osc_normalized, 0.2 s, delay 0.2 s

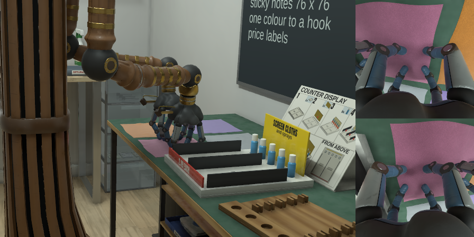R 425 -1 24, 0 17 -99, 71 70 12, 65, tips 0 -42 179, 43 0 179, 0 42 179, -42 0 179. L 427 150 24, 0 -18 -98, -71 69 -12, 65, tips 0 42 179, 42 0 179, 0 -42 179, -42 0 179. Base. Camera -239 -1674 548, 35 91 -23, 94 -35 4

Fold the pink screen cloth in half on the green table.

[0.000, 0.000, 0.000, 0.000, 0.000, 0.000, 0.36, 0.000, 0.013, -0.003, -0.019, 0.000, -0.003, 0.000, -0.020, -0.004, 0.015, 0.000, -0.004, 0.001, 0.004, 0.002, 0.000, 0.000, 0.000, 0.36, 0.000, -0.012, -0.001, -0.016, 0.000, 0.000, 0.000, 0.014, 0.000, 0.016, -0.001, 0.000, 0.000, 0.000, 0.000]
